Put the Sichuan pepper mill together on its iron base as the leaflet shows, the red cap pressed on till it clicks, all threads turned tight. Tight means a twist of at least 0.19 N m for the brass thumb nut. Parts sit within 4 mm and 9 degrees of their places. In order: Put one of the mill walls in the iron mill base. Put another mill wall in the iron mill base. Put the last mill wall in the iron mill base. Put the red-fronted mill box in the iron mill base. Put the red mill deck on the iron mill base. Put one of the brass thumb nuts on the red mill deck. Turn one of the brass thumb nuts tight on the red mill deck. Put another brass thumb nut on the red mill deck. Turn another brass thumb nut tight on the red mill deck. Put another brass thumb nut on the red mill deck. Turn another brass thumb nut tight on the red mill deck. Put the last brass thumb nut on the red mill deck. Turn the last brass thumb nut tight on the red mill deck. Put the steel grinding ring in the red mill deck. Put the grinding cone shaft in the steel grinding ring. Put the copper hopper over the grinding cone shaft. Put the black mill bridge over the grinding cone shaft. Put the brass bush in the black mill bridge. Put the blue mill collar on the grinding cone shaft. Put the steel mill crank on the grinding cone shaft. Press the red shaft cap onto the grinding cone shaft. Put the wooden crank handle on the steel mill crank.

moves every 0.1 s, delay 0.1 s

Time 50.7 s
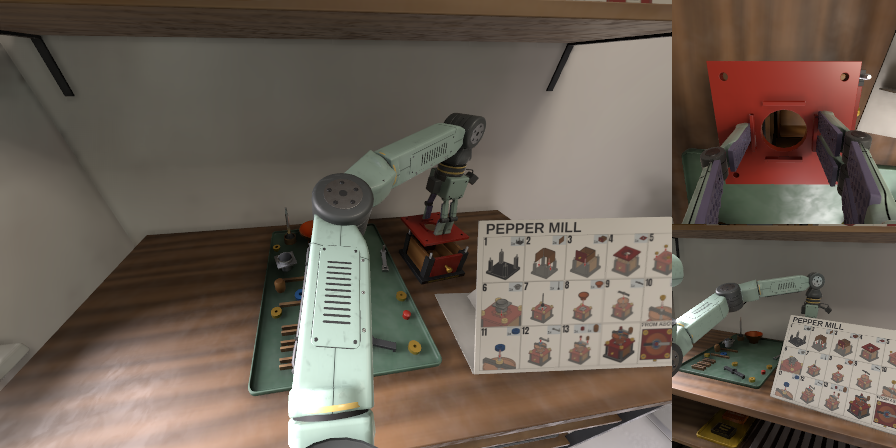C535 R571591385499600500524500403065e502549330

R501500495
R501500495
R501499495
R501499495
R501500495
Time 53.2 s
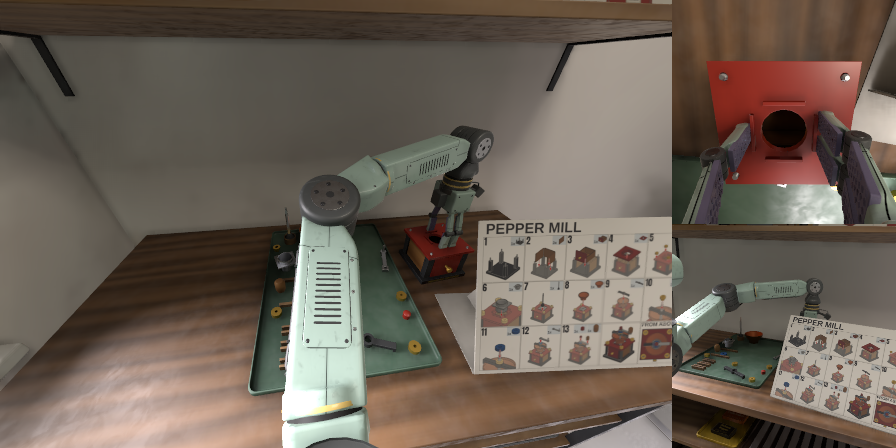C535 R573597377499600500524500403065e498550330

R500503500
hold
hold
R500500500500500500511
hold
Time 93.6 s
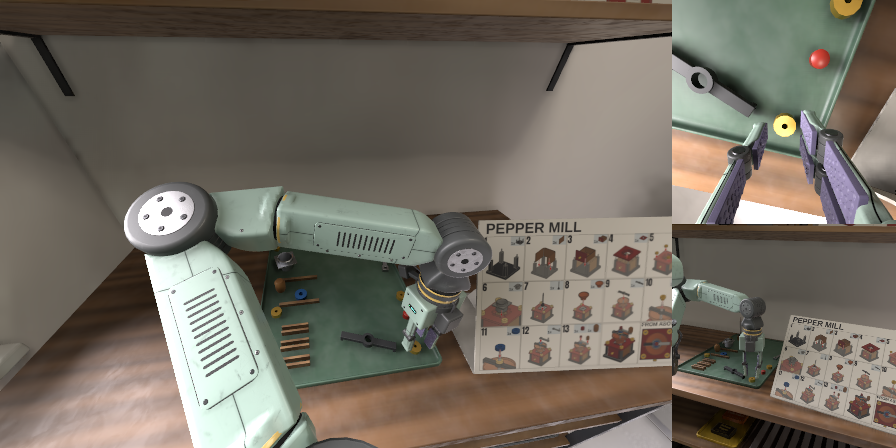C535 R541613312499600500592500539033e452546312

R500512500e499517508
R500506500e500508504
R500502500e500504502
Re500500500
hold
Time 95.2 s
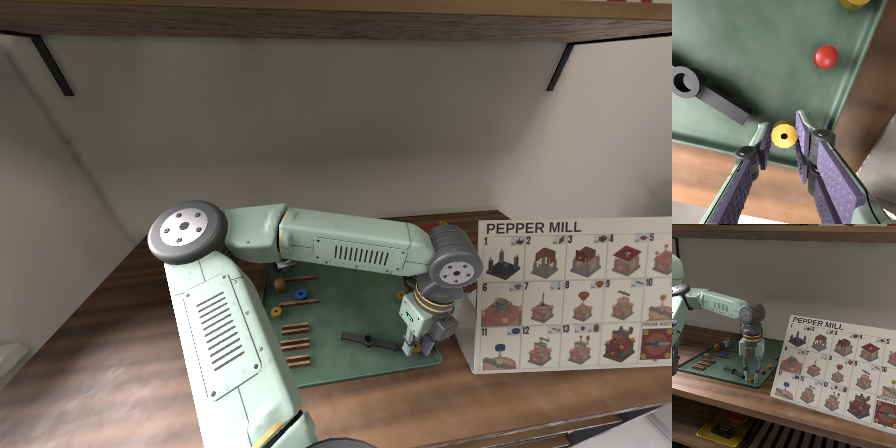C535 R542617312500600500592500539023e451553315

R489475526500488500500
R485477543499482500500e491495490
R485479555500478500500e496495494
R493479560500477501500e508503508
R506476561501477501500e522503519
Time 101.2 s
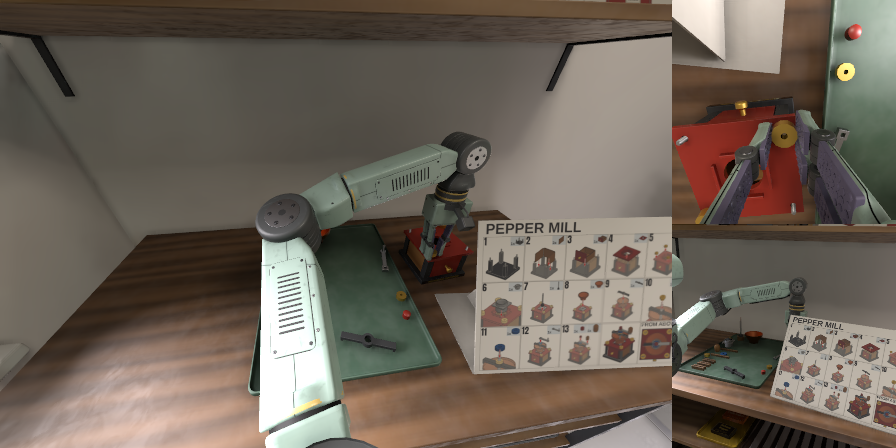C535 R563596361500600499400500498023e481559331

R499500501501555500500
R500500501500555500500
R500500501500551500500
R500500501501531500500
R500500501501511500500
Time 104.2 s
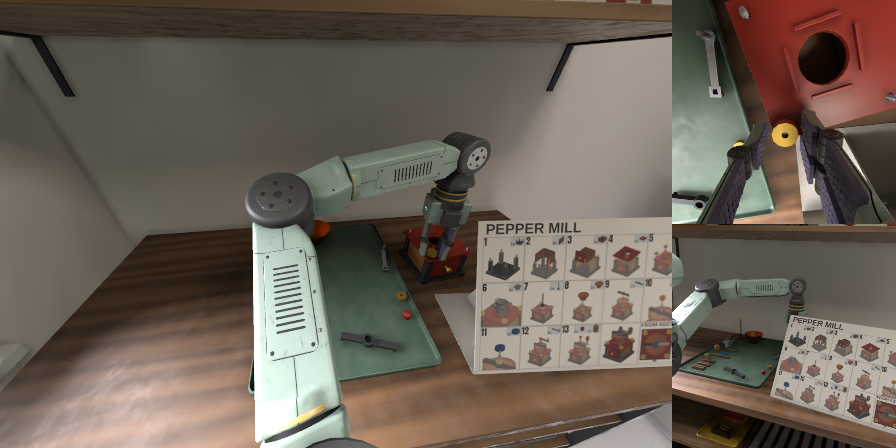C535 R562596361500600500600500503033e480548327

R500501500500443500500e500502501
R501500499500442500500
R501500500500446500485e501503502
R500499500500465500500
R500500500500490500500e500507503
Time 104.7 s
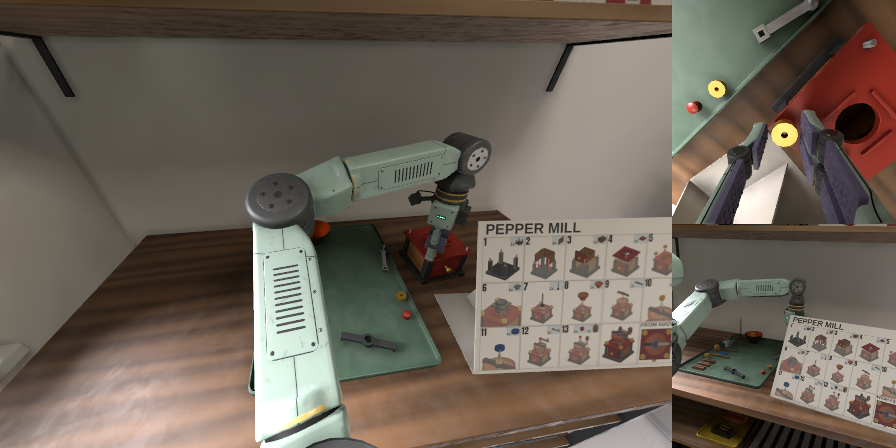C535 R563596361500600500550500586032e480548327

R500500500500521500500
R500500500500546500500
R500500500500557500500
R500500500500560500500
R500500500500558500500
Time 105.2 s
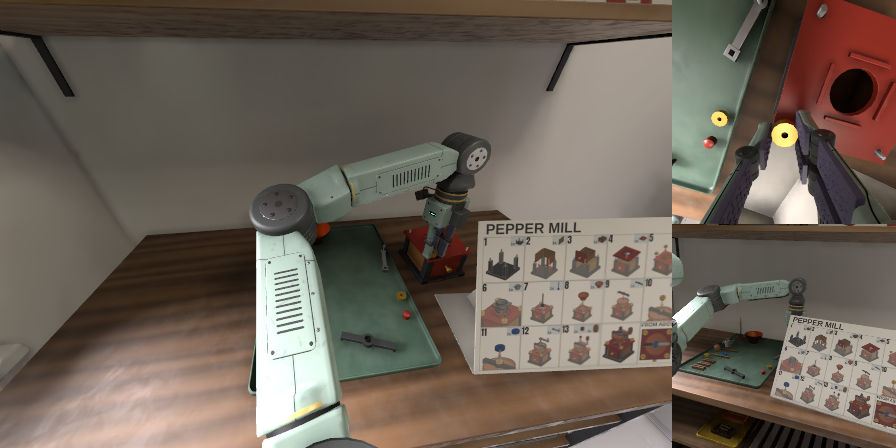C535 R563596361500600500592500540023e480553329

R500500500500559500500
R500500500500558500500e499502500
R499500500500559500500
R499500500500559500500
R500500500500559500500e500497499
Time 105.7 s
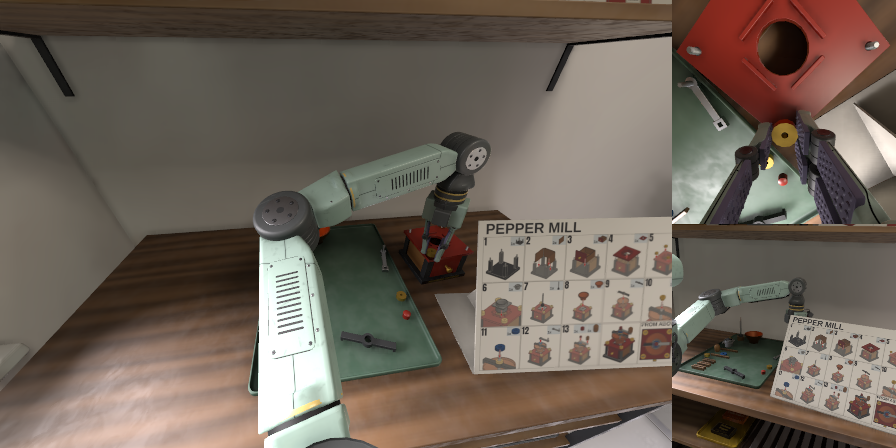C535 R562596361500600500577500437023e480557330

R500500500500560500500
R500500500500560500500e500501500
R499500500500560500500e500497499
R499500500500559500500
R499500500500558500500e500501501
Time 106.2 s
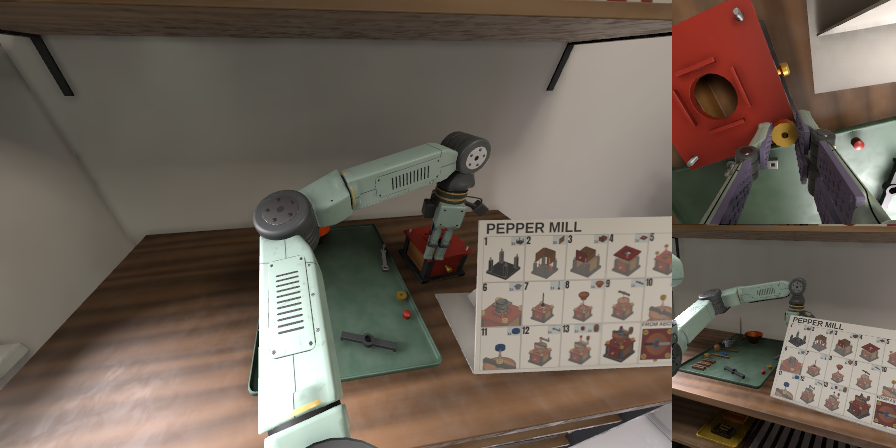C535 R563596361500600500477500403023e480557330

R499500500500558500500e499497499
R499500500500560500500
R499500500500560500500e500504501
R499500500500559500500e500497499
R499500500501558500500
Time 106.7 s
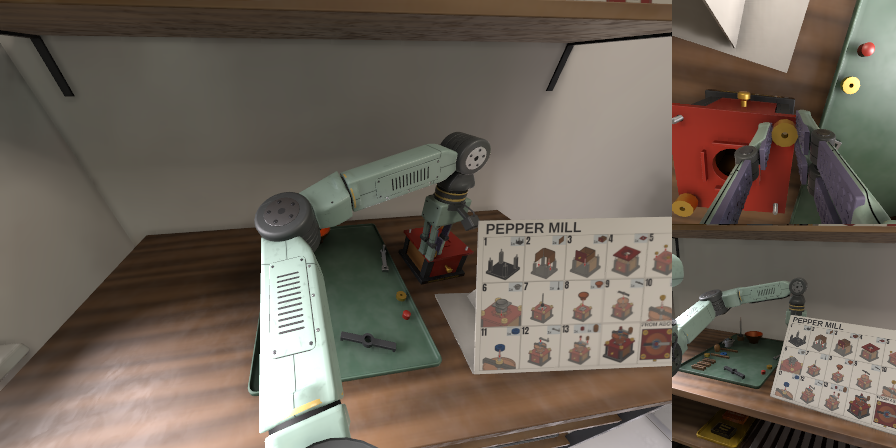C535 R563596361500600499403500477023e480558331

R499500500501558500500e499501500
R499500500500560500500e499497499
R499500500500559500500
R499500500500554500500
R499500500500533500500
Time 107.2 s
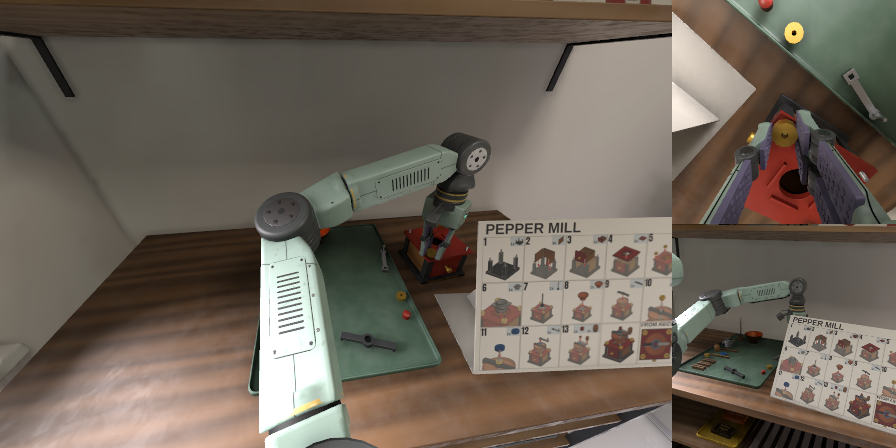C535 R563597361500600500435500576023e480558331

R499500500500512500500
R499500501500502500500
hold
hold
R499500501500496500510
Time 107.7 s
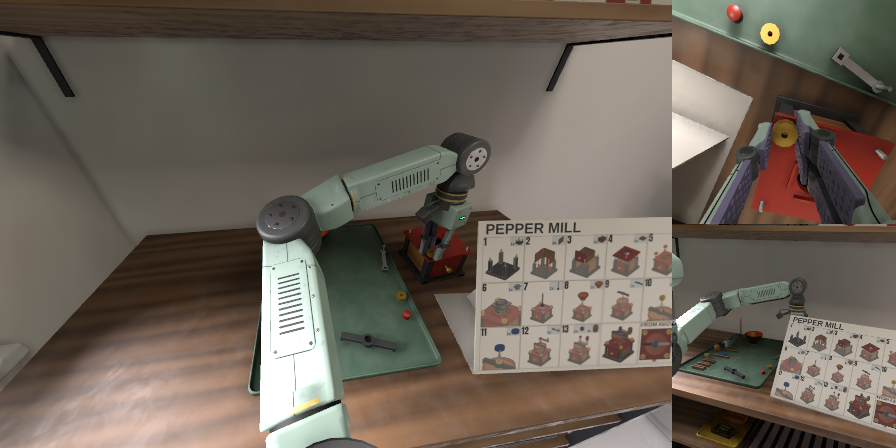C535 R563597361500600500452500588023e481560331

R499500501500489500500
R500500500500471500500
R500500500500452500500
R500500500500443500500
R500500500500442500500
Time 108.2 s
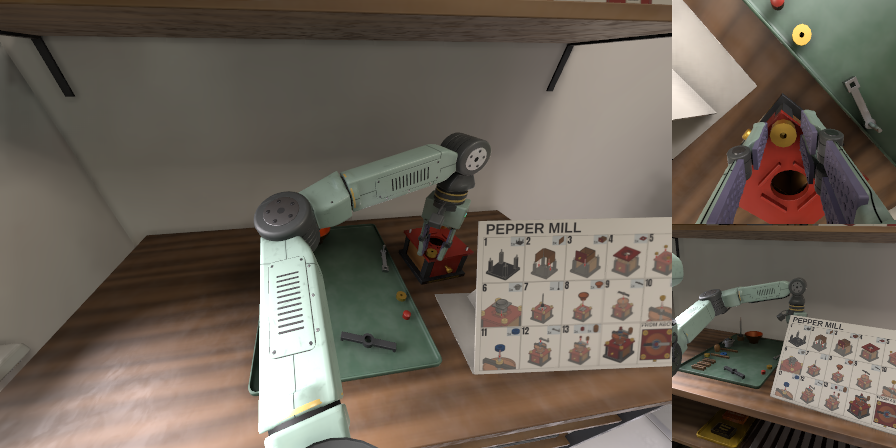C535 R562597361500600500414500551033e480557331

R500500500500442500500
R500500500500442500500e499483493
R500499500500442500500
R499499500500443500500
R499500500500443500500e499499499
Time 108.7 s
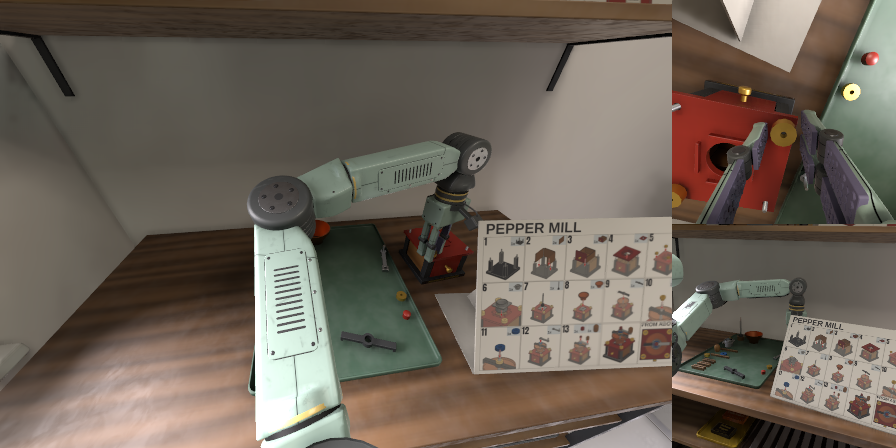C535 R562596361500600500415500448033e480549327

R500500500500441500500
R501501500500442500500e499503501
R500499500500441500500
R500500500500442499500e499503501
R500500500500442500500e499503501
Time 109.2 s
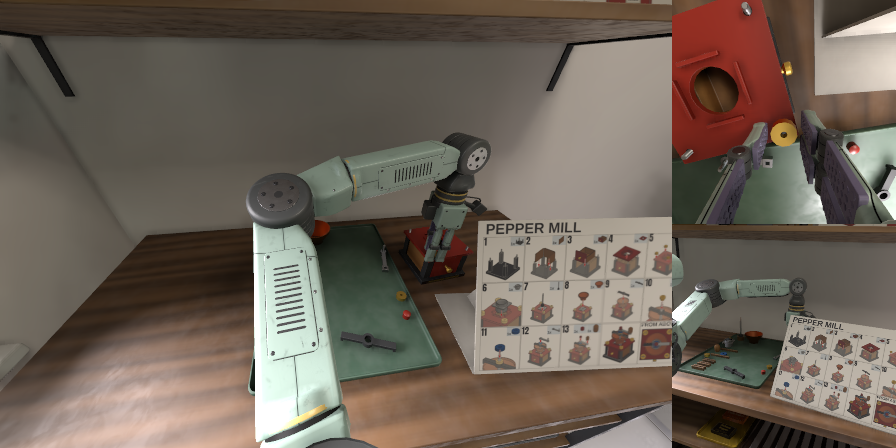C535 R562596361500600500507500400033e480548327

R500501499500441500500e500502501
R500500500500442500500e500500500
R500500500500443500500e500497499
R500500500500442500500e501501501
R500499500500441500500
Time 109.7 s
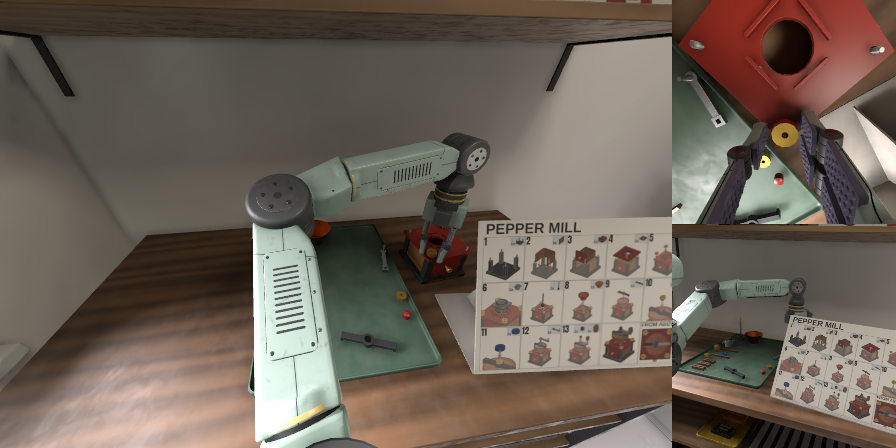C535 R562597361500600500592500460033e480548327

R500500500500442500500e500502501
R500499500500443500500
R501501500500442500500e500502501
R500500500500442500500e501502501
R500501500500442500500
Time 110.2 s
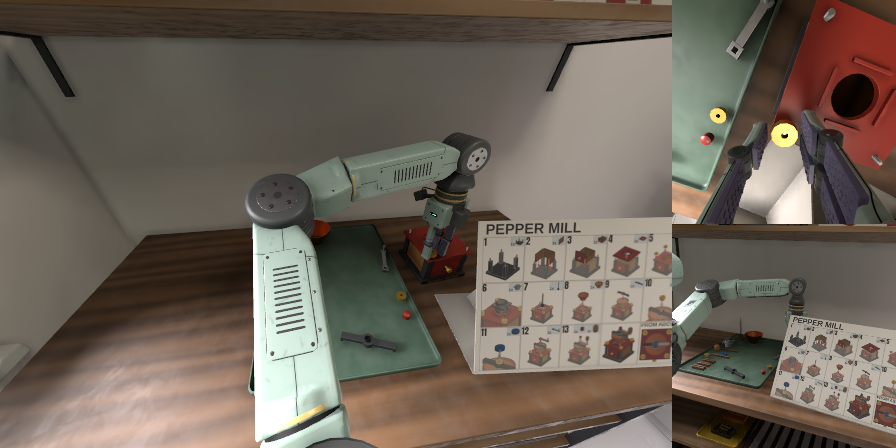C535 R563597361500600500578500563033e480548327

R500500500500442500500e501497499
R500499500500446500485e501501501
R500500500500464500500
R500500500500490500500
R500500500500521500500
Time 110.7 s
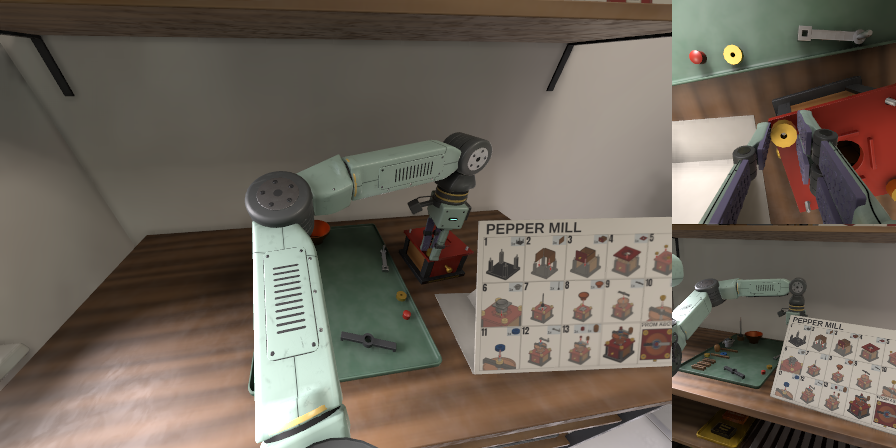C535 R563596361500600500504500600023e480547326

R500500500499546500500
R500500500500557500500
R500500499500559500500
R500500499500560500500e501517507
R499500499500558500500
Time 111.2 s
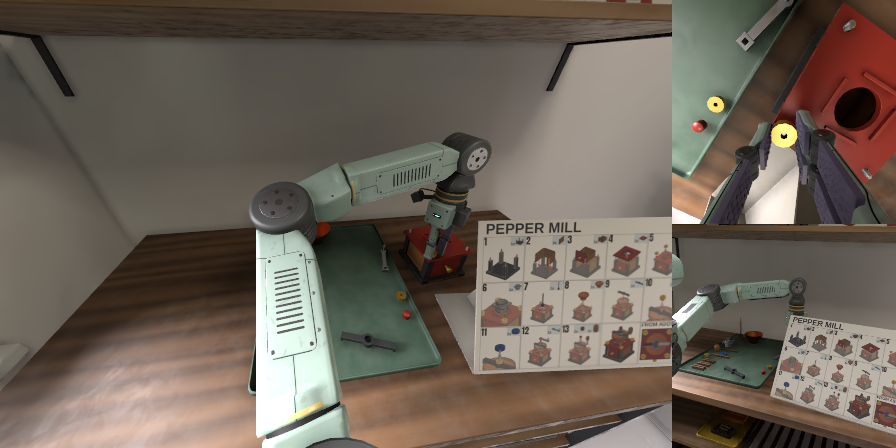C535 R563596361500600500580500560023e480552328

R499500499500559500500
R499500499500558500500e499505501
R499500499500559500500e500500500
R499500499500559500500
R499500500500558501500e501499500
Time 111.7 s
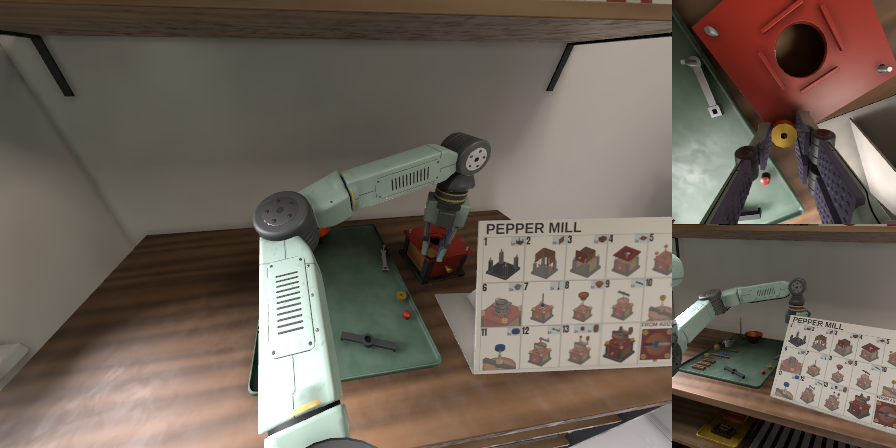C535 R563597361501600500590500456023e480557330

R499500500500560501500e501496499
R499500500500558500500
R499500500500558500500e499498499
R499500500500559500500
R499500500500560500500e501503501
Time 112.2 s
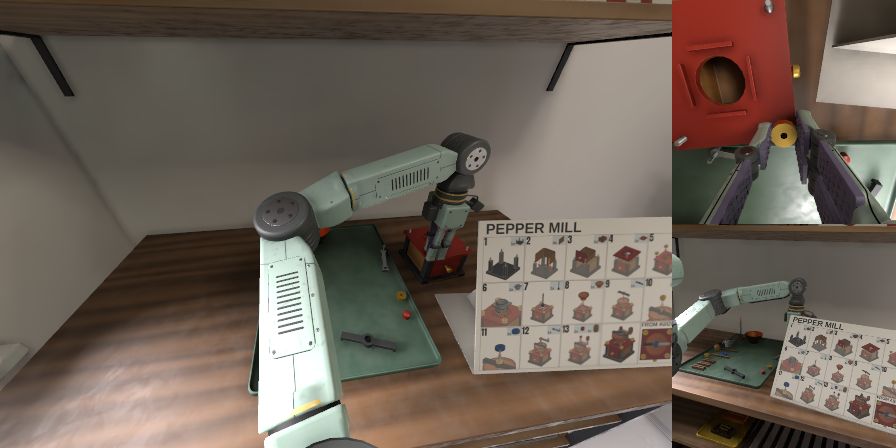C535 R563596361500600500501500400023e480557330

R499500500500560500500e500496499
R499500501500558500500
R499500501500559500500e501502501
R499500501501558500500e499495498
R499500501501559500500
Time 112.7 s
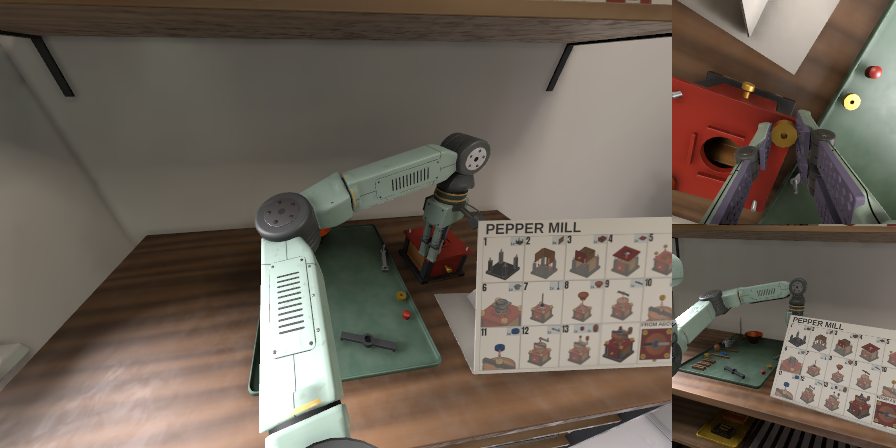C535 R563597361500600499411500455023e480558331

R499500501500558500500
R500500501500559500500e500498499
R500500500500559500500
R500500500501559500500
R500500500500555500500
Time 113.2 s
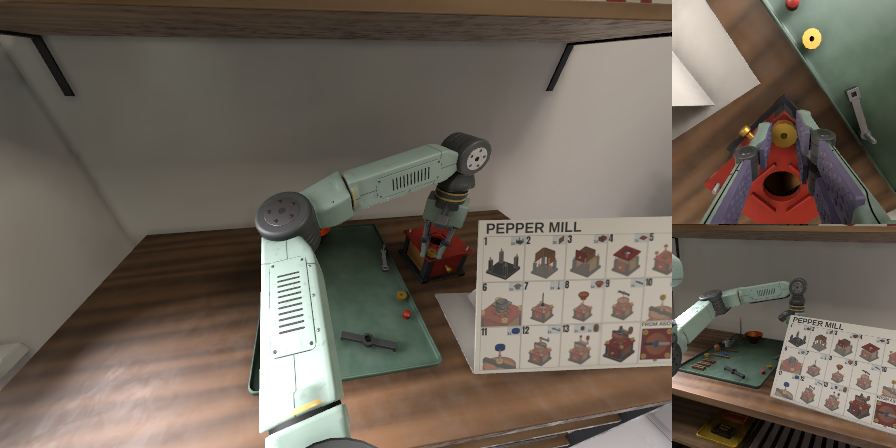C535 R563596361500600500420500560023e481558331

R500500500500534500500
hold
hold
hold
R500500500500497500510
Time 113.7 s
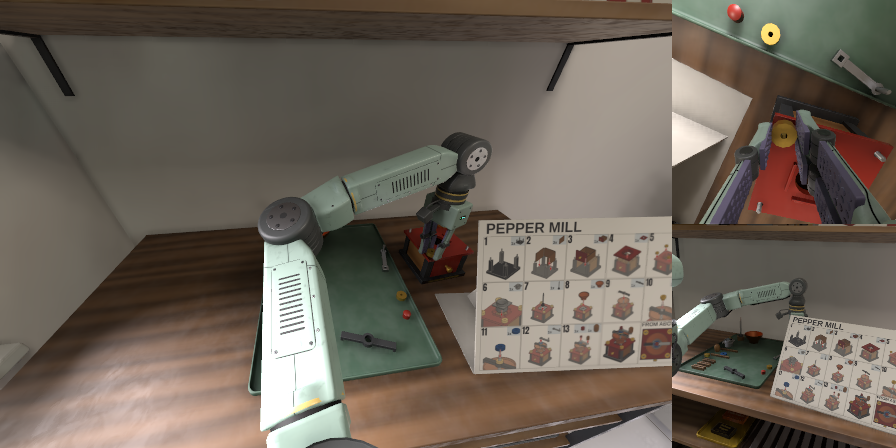C535 R563596361500600500451500587023e481561332

R500500500500490500500
R500500500500471500500e498491497
R500500501500452500500
R500500500500444500500
R500500500500442500500
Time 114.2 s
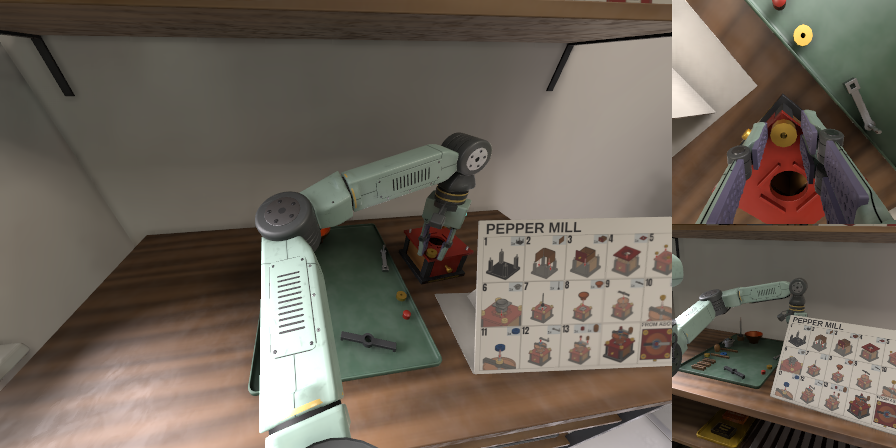C535 R563597361500600500414500551033e481558331

R499500500500441500500
R499500501500441500500
R500500500500442500500
R500500500500442500500
R500499500500442500500
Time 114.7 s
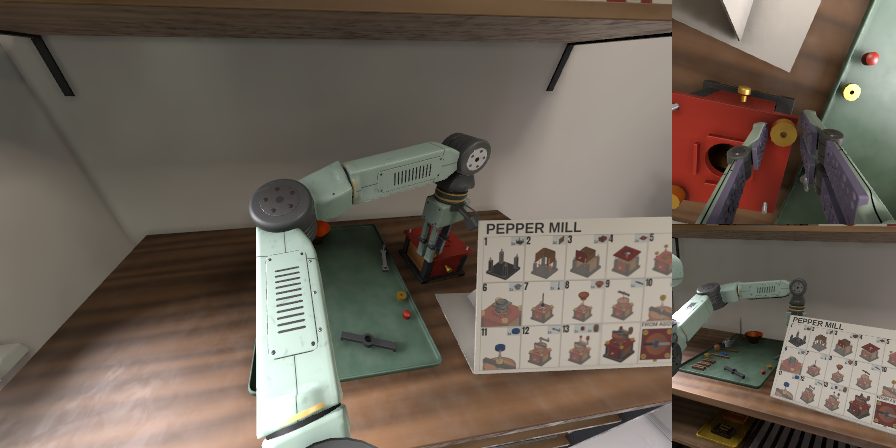C535 R563597361499600500415499447033e480551328

R499499500500442499500e498496498
R500500500501442500500e498499499
R500501500500442500500e499503501
R500500499500442500500e499501500
R499500500500442500500e499504502
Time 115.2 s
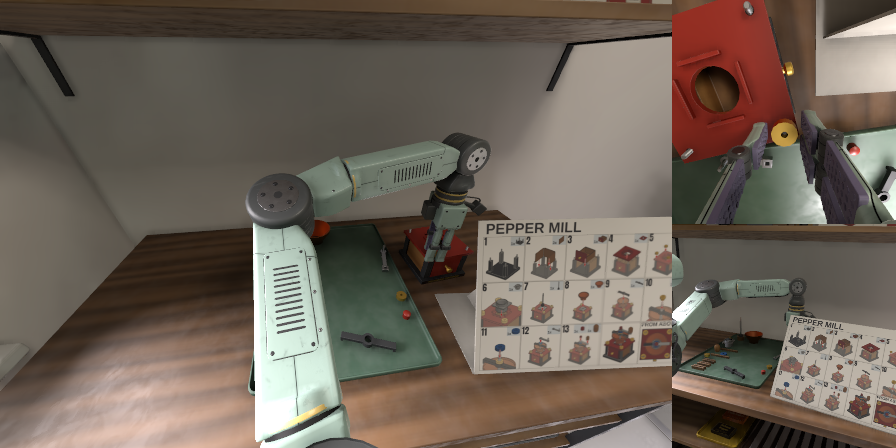C535 R562597361500600500508500400033e480548327

R500499500500441500500
R501500500500442500500e500502501
R500500499500441500500
R500501500500441500500e499502500
R500499500500442500500e500503501
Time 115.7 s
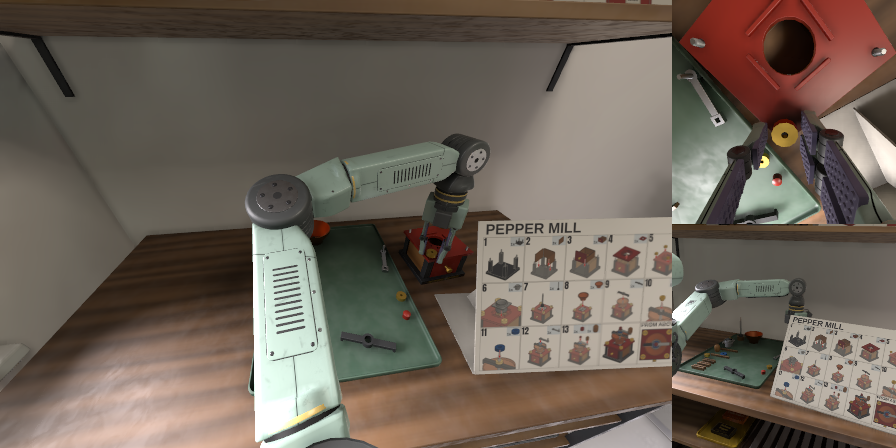C535 R562597361500600500592500462033e479548327

R500500500500443500500e500500500
R500500500500442500500e500500500
R501500499500442500500
R501500500500441500500e501500500
R500500500500442500500e500501501
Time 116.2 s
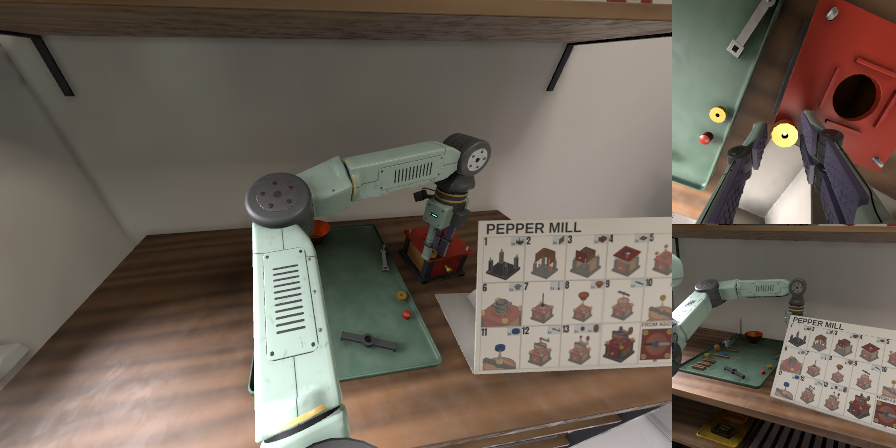C535 R563597361500600500577500564033e480548326

R500501500500441500500
R500500500500445500485
R500499500500464500500
R500500500500490500500
R500500500500522500500
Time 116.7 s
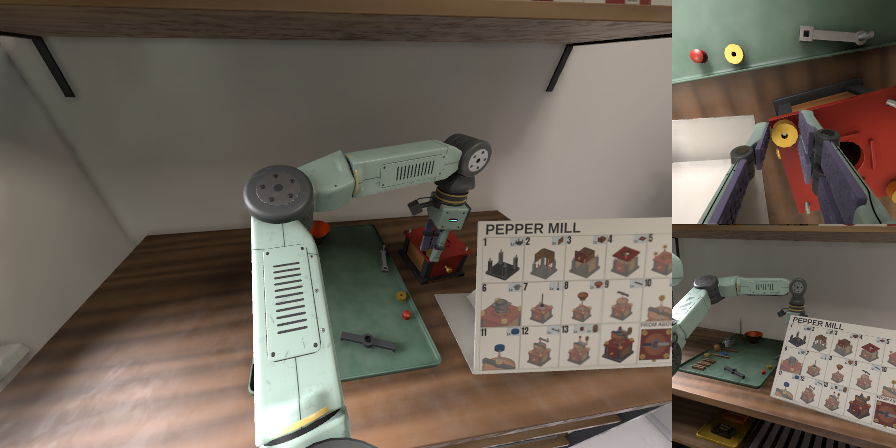C535 R563597361500600500502500600025e480544325

R500500500500547500500
R500500500500558500500e499519508
R500500500500560500500
R500500500500559500500
R500500500500559500500
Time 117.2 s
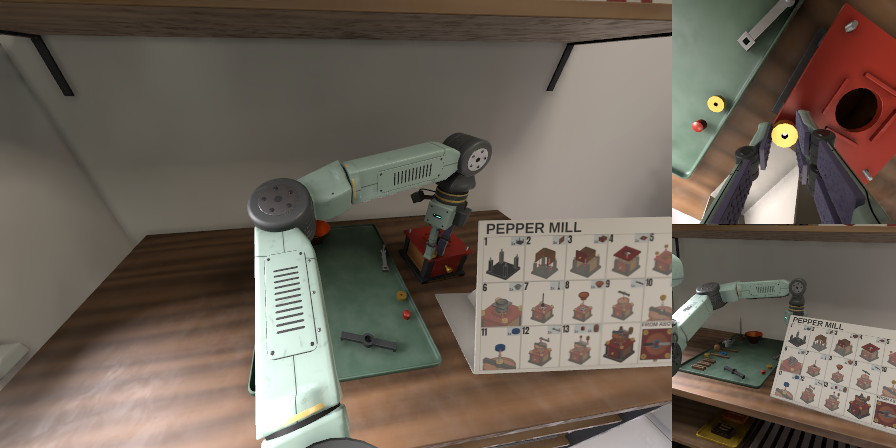C535 R562597361500600501580500560023e480550328

R500500500499558500500
R499500500499560500500
R499500500500560500500
R499500500500559500500e498502500
R499500500500559500500
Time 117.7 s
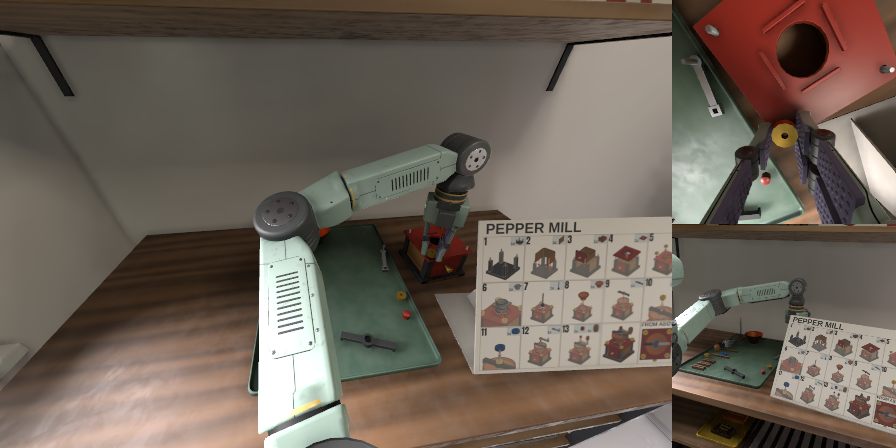C535 R562597361500600500590500456023e480557330

R499500500500560500500e500503501
R499500500500559500500e499497499
R499500500500560500500
R499500500500558500500e500500500
R499500500500559501500e500495498
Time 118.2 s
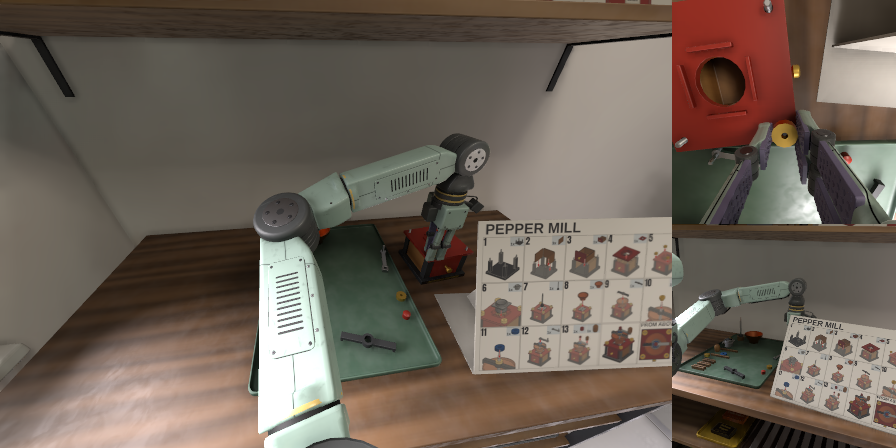C535 R563597361501600500500500400023e480558331

R499500500500559501500
R499500500500559500500e500500500
R499500500500558500500e499497499
R499500500500558500500
R499500500500560500500e501502501
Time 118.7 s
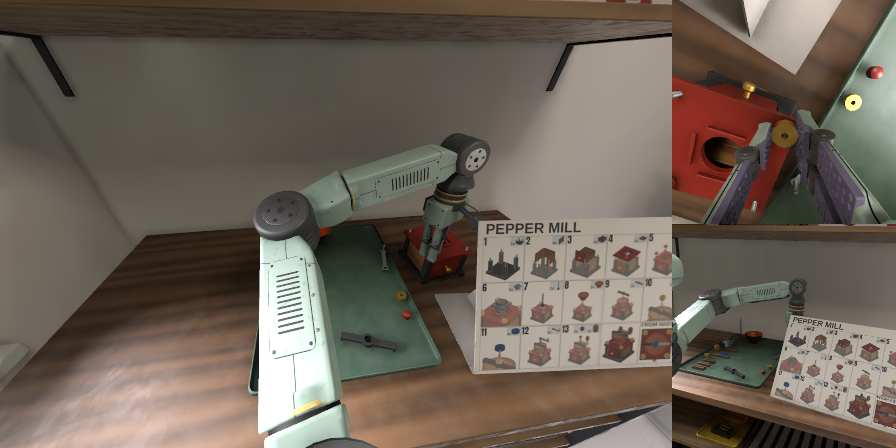C535 R563597361500600500411500454023e480557330

R499500500501560500500e500497499
R499500501501559500500
R499500501500559500500
R499500501500559500500e500499500
R499500501500555500500e499494498
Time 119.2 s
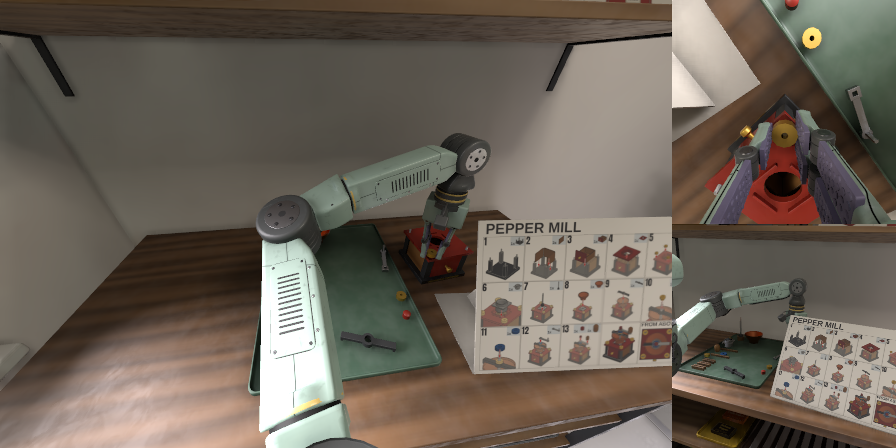C535 R563597361500600499420500560023e481559331

R499500501501535500500
R500500501501513500500
hold
hold
R500500501500496500510
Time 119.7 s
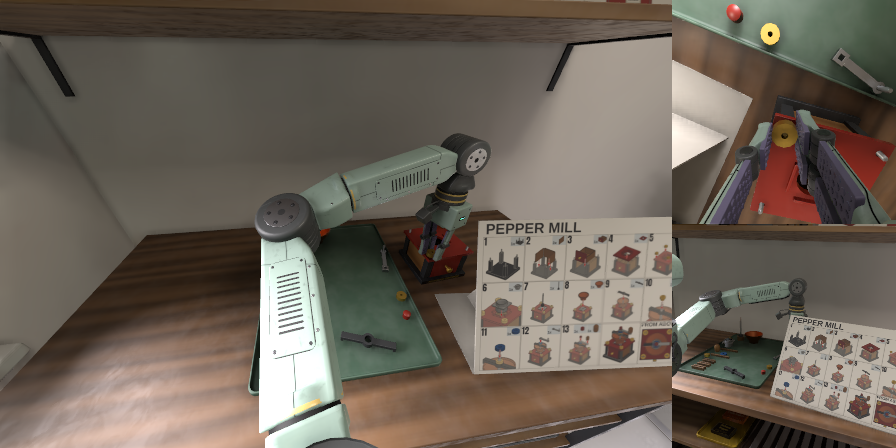C535 R563597361500600500452500588023e480558331

R500500501500490500500
R500500501500472500500
R500500500500453500500
R500500500500446500500
R500500500500445500500
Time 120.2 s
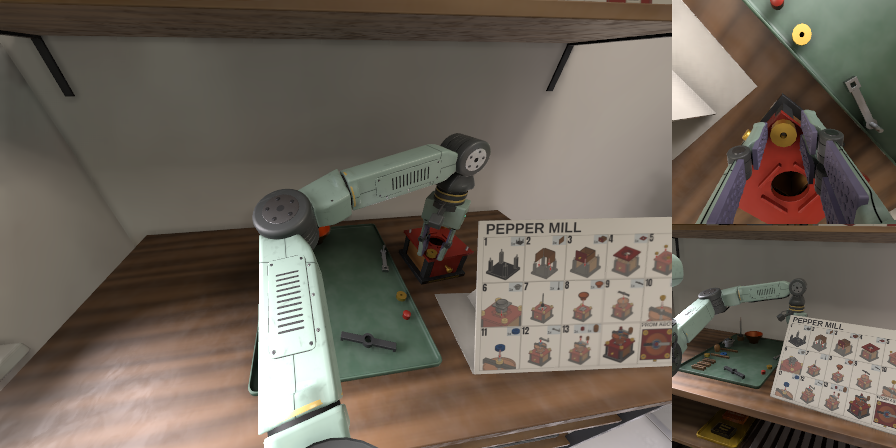C535 R563597361500600500415500553033e480556330

R499500500500443500500
R500500500500443500500
R500500500500445500500e500483493
R500499500500445500500e500493497
R499499500500445500500
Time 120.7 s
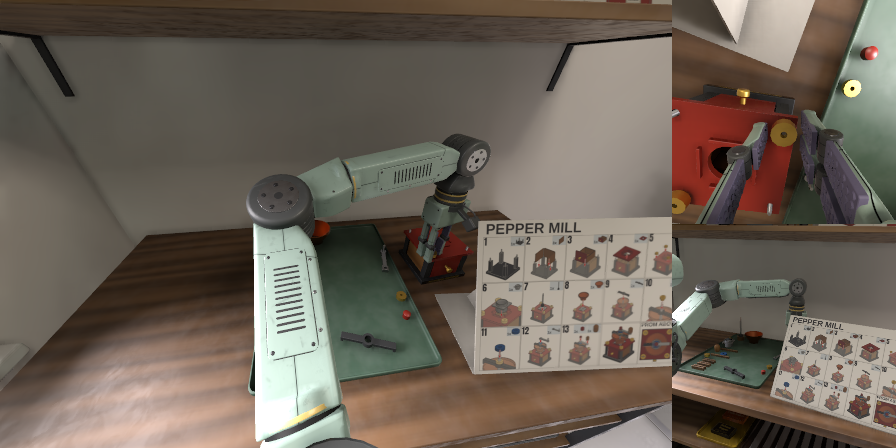C535 R562597361500600500412500452033e480548327

R500501500500445500500e498502500
R500500500500444500500e499503501
R500500500500444500500e499501500
R500500500500443500500e499501500
R500500500500445500500
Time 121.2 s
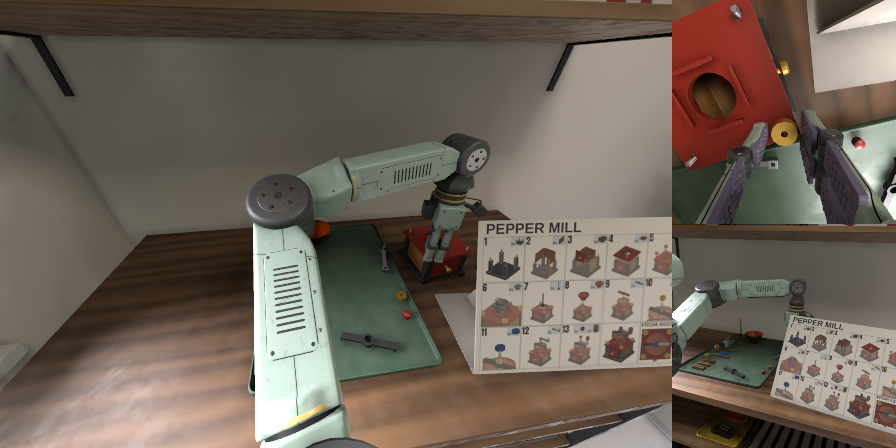C535 R562597361500600500497500400033e480548327

R500500500500443500500e499501500
R500499500500444500500e499502501
R500501499500445500500e499501500
R500500499500445500500e499501500
R500500500500443500500e500499499
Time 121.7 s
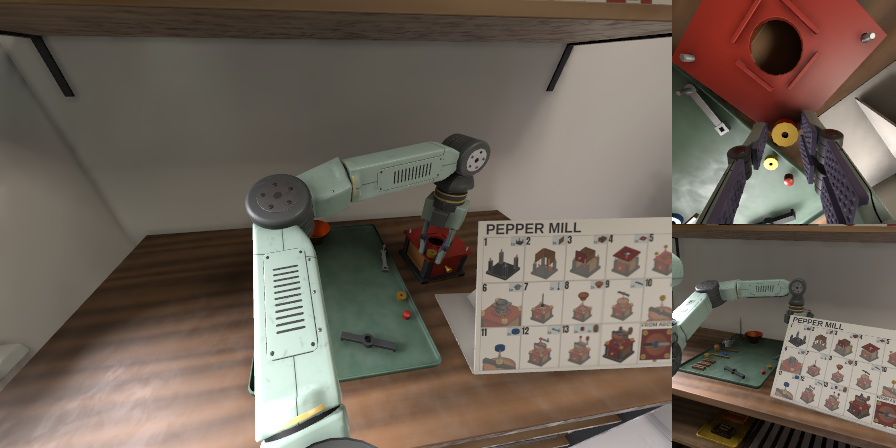C535 R562597361500600500586500449033e480548327

R500500500500444500500e500502501
R500500500500444500500
R500500500500448500482e499503501
R500499500500467500500e500508503
R501501500500491500500
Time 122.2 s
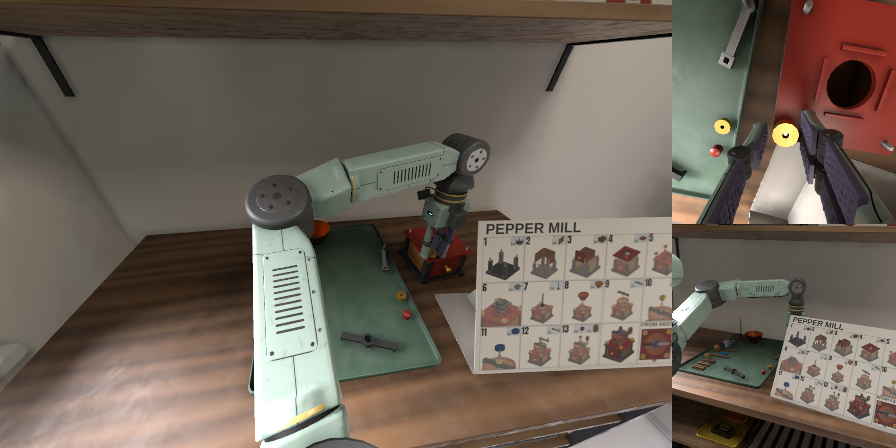C535 R562597361500600500590500544032e479549327

R500500500500520500500
R499500500500544500500
R499500500500554500500
R500500500500557500500
R499500500500556500500
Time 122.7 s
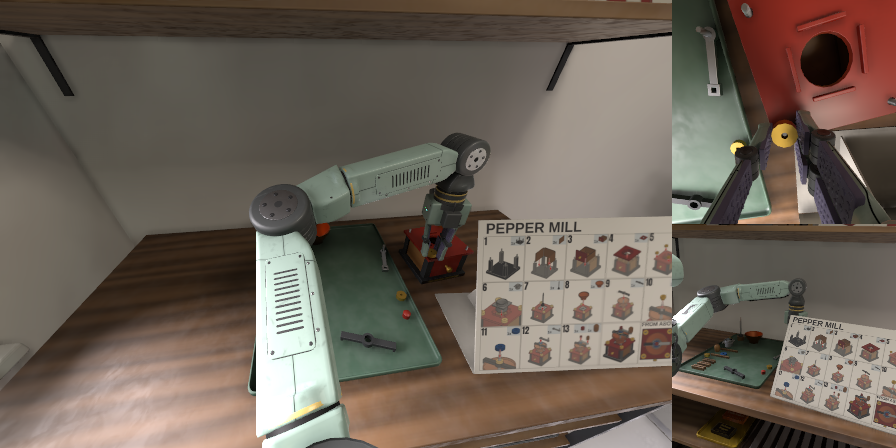C535 R562597361500600500599500485023e479553329

R499500500500556500500
R499500500500556500500e500501501
R499500500500557500500
R499500500500556500500
R499500500500556500500e500498499
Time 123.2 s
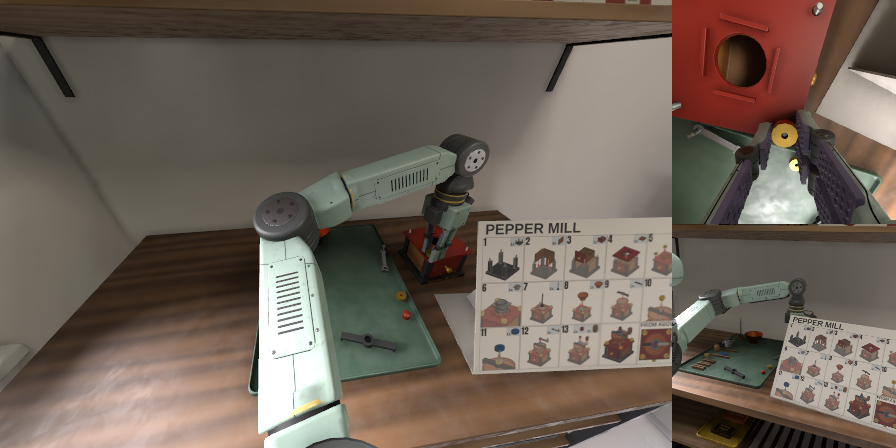C535 R563597361500600500535500406022e480558331

R499500500500555500500
R499500500500557500500
R499500500500557500500e499497499
R499500500500556500500e499494498
R499500500501555500500
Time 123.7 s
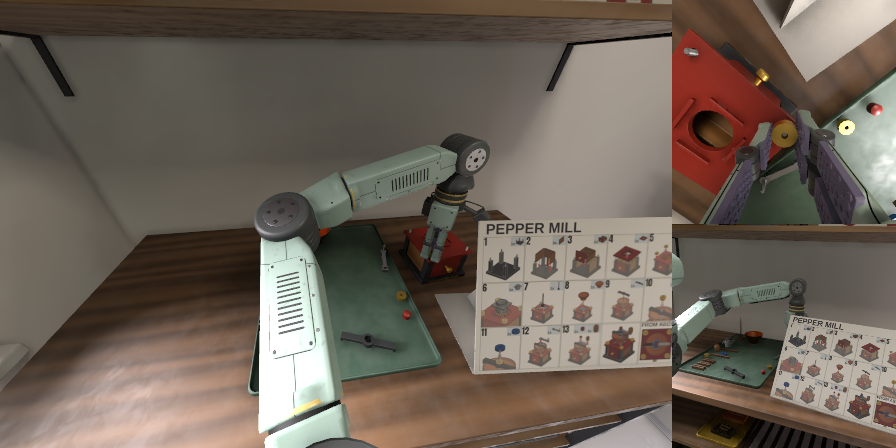C535 R563597361500600499437500422022e480558331

R499500500501555500500e500501500
R499500501500542500500e498493497
R499500501500529500500
R499500501501524500500
R499500501501523500500
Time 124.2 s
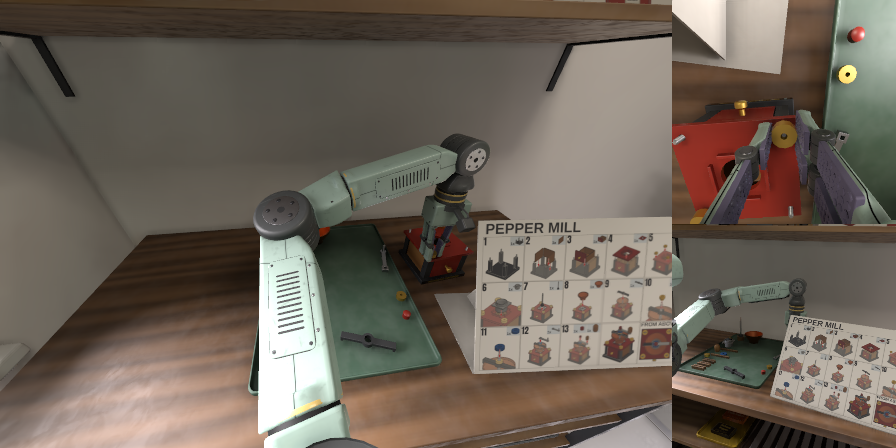C535 R563597361500600499401500489023e480557330

R499500501500523500500
R500500502500522500500
R500500502501514500500
R500500501501506500500
hold
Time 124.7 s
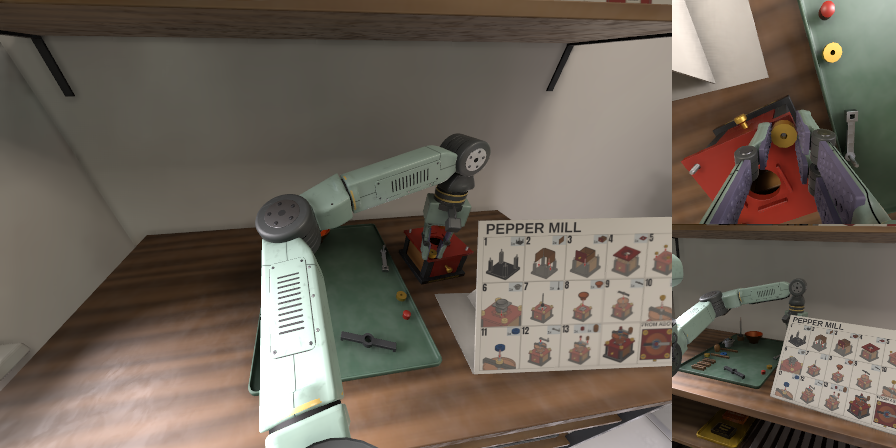C535 R563597361500600500402500521023e481559331

hold
R499500501500508500500e500496499
R499500501500517500500e498489496
R499500500500520500500
R499500500500519501500
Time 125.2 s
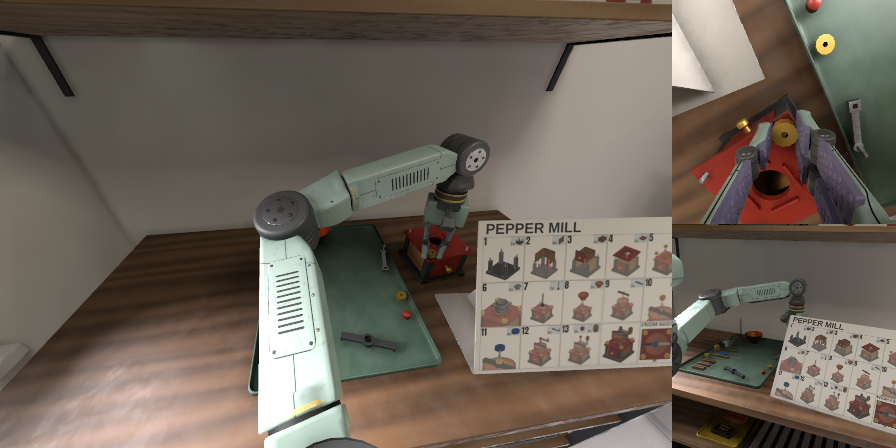C535 R563597361500600500407501537023e480557330

R499500500500512501500
hold
hold
R499500501500511500500
R499500501500520500500
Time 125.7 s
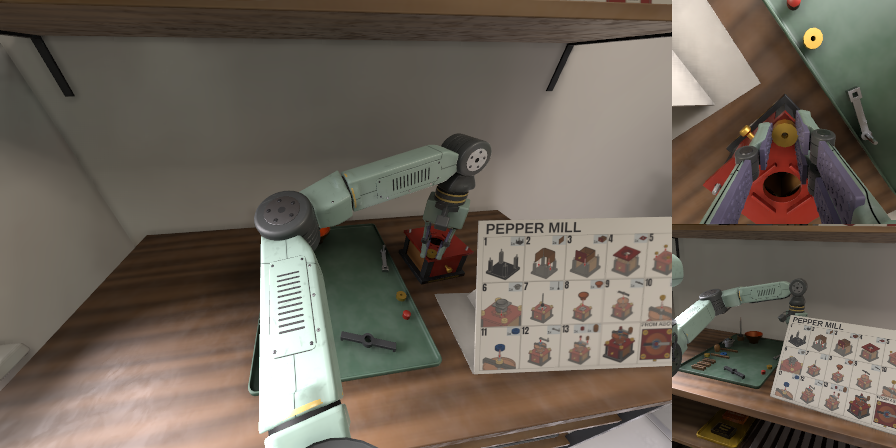C535 R563597361500600500414500551023e480557331

R499500501500515500500
hold
hold
R499500501501511500500
R499500501501520500500
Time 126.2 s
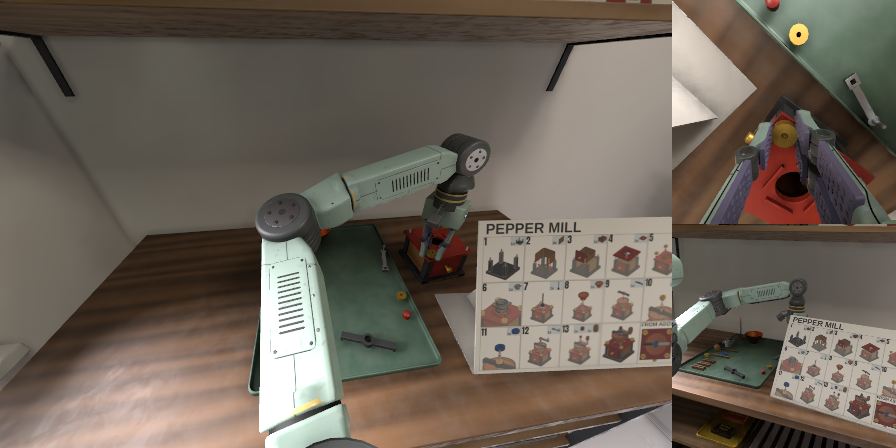C535 R563597361500600499425500567023e481558331

R500500501500514500500
R500500501500505500500
hold
hold
R500500501501501500510
hold
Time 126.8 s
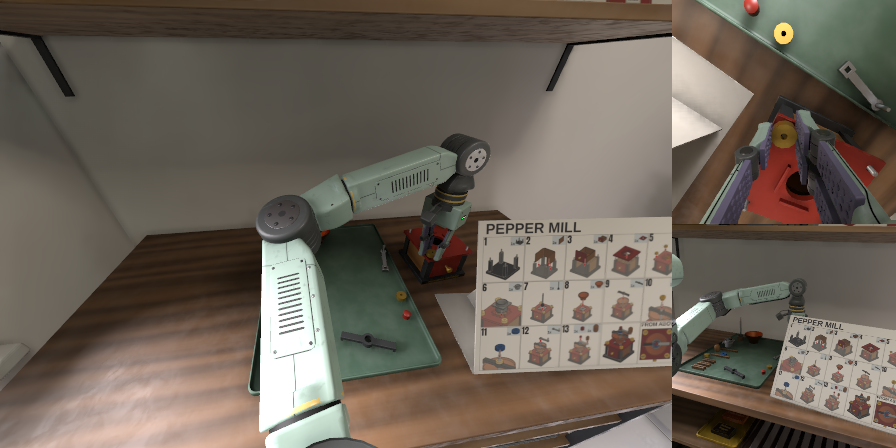C535 R562597361500600499437500578023e481559331

hold
hold
hold
hold
R501489500
